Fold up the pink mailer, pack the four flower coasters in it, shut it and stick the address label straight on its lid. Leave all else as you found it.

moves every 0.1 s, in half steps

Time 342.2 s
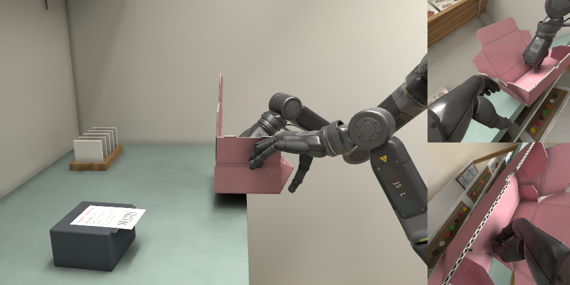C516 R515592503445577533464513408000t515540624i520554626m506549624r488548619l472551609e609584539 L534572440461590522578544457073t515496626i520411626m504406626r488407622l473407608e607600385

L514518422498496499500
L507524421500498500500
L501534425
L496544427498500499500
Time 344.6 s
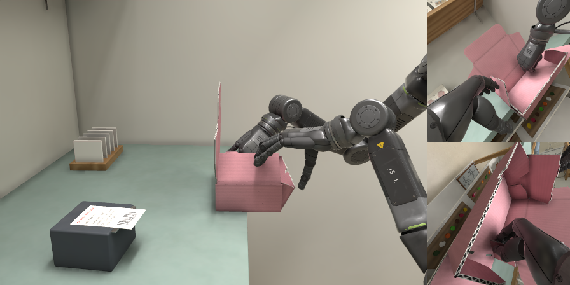C516 R515593502445576533464514408000t515541624i520554626m505550624r488548619l472551609e609585539 L538573450465592518582539459088t515505625i521401626m504402626r487402622l472403606e596595382

Rt506539477m500491495 L499526562491500487500i501498500l500499499e446470514
L496532554493502488500t500495501i500503501m500501500e457474510
L493532546496502489500t500494501i500505501r500505500l500502501e467480508
L495528533497502492500t500493501i501506501m500502500e478486505
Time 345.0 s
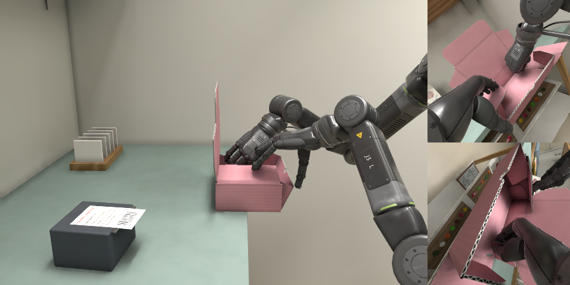C516 R515593502444576533464514408000t514541624i520554626m503550624r488548619l472551609e609585539 L538579461472595513585531458085t515502625i520401626m503402625r488402622l473405607e586589385

L496524522e484490501
L494518513498502495500t500497500e487490496
L493510505t500498500i500502500m501502500l500501500e487490494
L492506503t500498500i500502500m501503500r500501500e491492496
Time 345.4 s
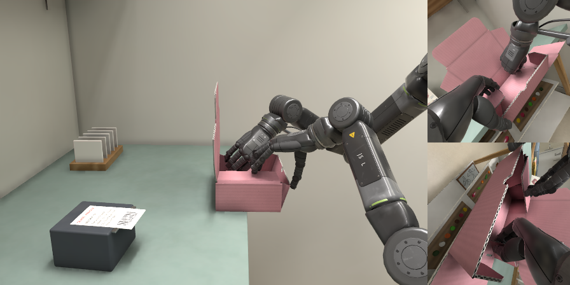C516 R515593502444576533464514408000t514541624i520554626m503550624r488548619l472551609e609585539 L537581465474596513585529457079t515497626i521404626m503402625r488406622l472405607e583587384

L490506502i500502500r500502500
L490506502t500498500i500502500m501503501l500501501
L490506502t500499500i500501500r500502500
L490506502499500497500t500498500i500501500
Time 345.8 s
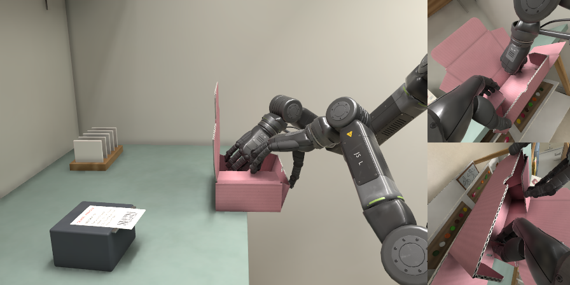C516 R515593502444576533464514408000t514541624i520554626m503550624r488548619l472551609e609585539 L536581465474596513585529457074t515495626i521407626m503406624r488408622l472407608e582586384

L490506502t500498500i500502500m501501501r500502500l500502501
L489506504m501501501
L487506503
L487506503t500496500r500501500
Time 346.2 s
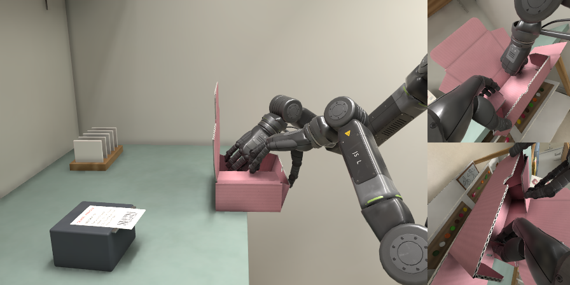C516 R515593502444576533464514408000t514541624i520554626m503550624r488548619l472551609e609585539 L535581466474596513585529457074t515497625i521409626m504408625r488410622l472408608e581586385

Li500501500
L490502502l500501500
L490500502499502497500t500497500m500501500r500502500
L492504498495508491500t500497500i500501500l500501500
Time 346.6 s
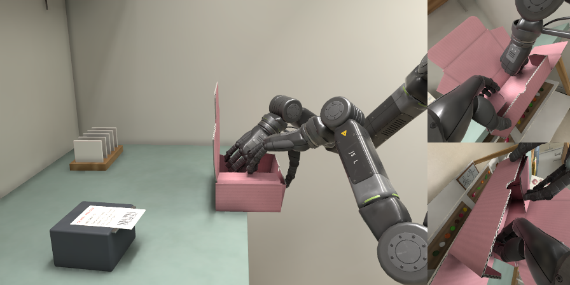C516 R515593502444576533464513408000t514541624i520554626m503550624r488548619l472551609e609585539 L534581466475596512585528456071t515495625i521409626m504408625r488411622l472410609e581585385

L493508496491512482500
L495512496488514479500t499497500i500502500m500502500
L495512496487516480500t499497500r500501500l500501501
L495512496487516480500i500502500m500502500r500502500
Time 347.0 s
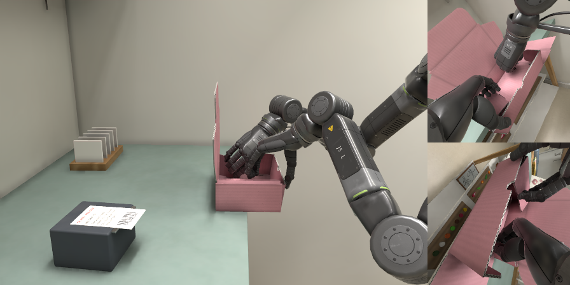C516 R515593502444576533464513408000t514541624i520554626m503550624r488548619l472551609e609585539 L534583465489599506583513446067t516492625i521411626m504409625r487411622l472410609e577582386

L494510495487514480500t499497499m500502500r500503500l500502501
L494510495487514480500
L495510493488514483500t499497499i500502499m500502500r500504500l500503500e478476496
L495508496494508490500t499496500i500504500m500503500r500505500l500504500e482480491
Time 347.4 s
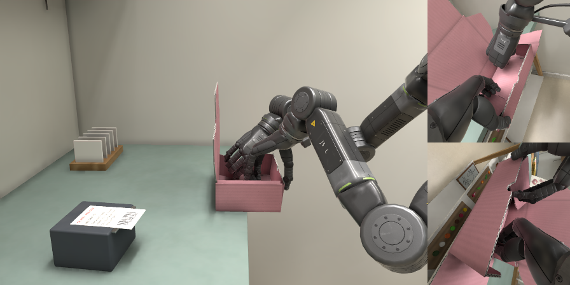C516 R515593502444576533464513408000t514541624i520554626m503550624r488548619l472551609e609585539 L534585464502600498577497437063t517490625i521413626m504411625r487413622l472413610e573578387

Lt498495500i500504500m500504500r500506500l500504499
Lt498494500i500504500m500504500r500507500l500503499
L496502498i500503500m500504500l500502500
Lt499494500i500503500m500503500r500506500l500502500
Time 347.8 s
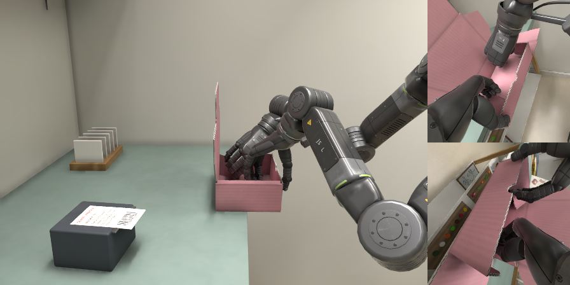C516 R515593502444576533464513408000t514541624i520554626m503550624r488548619l472551609e609585539 L534585464503600497577495436056t516487625i521417626m504416625r488416622l472417609e572577386

Lt499494500i500503500m500503500r500506500l500503500
Lt499494500i500503500m500503500r500507500l500504500
Lt500494499i500503500m500503500
Lt500494499i500504500m500504500r500507500l500503500
